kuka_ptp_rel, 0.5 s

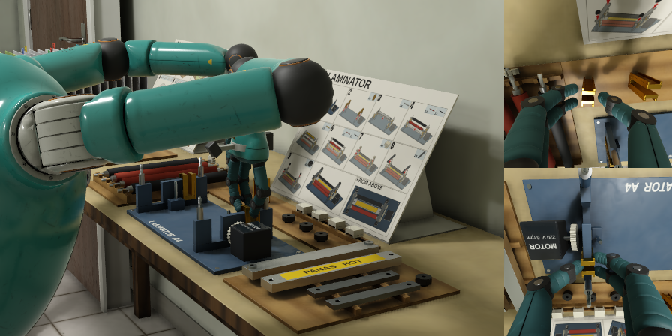R joints 119 65 -79 119 99 -84 -12, 443 -118 874, 2 2 -100, -2 100 2, 13, tips 0 -15 145, 12 15 146, -12 15 146. L joints 113 59 -75 82 -85 91 -51, 592 183 863, -1 0 -100, -16 -99 0, 28, tips 0 23 146, 12 -22 146, -12 -22 146. Torso joints 364. Base. Camera -275 -1378 1308, 48 84 -24, 87 -50 0

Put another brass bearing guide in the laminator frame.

R: GRIP(0.0)
R: SET_thumb({thumb_x 0.0, thumb_y -9.4, thumb_z 3.9})
R: SET_index({index_x 0.0, index_y 7.4, index_z 2.9})
R: SET_middle({middle_x 0.0, middle_y 6.2, middle_z 2.9})
L: PTP_REL {A1 -0.39, A2 -0.02, A3 -0.13, A4 0.14, A5 -0.23, A6 -0.43, A7 0.04}
L: GRIP(19.8)
L: SET_thumb({thumb_x 0.0, thumb_y -4.6, thumb_z 0.5})
L: SET_index({index_x 0.0, index_y 3.9, index_z 0.0})
L: SET_middle({middle_x 0.0, middle_y 4.3, middle_z 0.0})
